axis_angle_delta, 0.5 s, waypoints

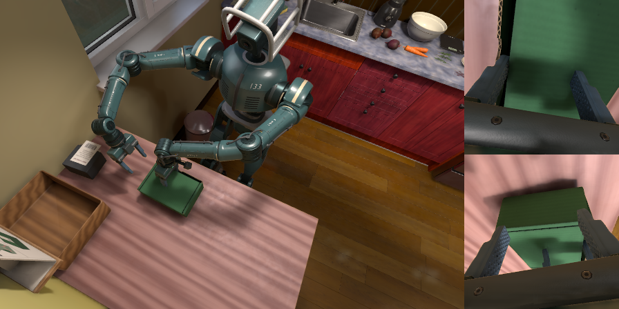R 535 -232 128, -4 43 -90, -100 -9 0, 80. L 498 -90 94, 5 1 -100, 100 9 5, 72. Base. Camera 798 298 1047, -49 -20 -85, -52 85 9

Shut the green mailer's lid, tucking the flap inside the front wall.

right position: 0.1 -0.1 -0.1; rotation: 0.20 0.95 0.24 0.4
left position: -0.6 -0.1 -1.2; rotation: -0.07 1.00 0.00 9.4; gripper: 7.6
base: 0.0 0.0 0.0
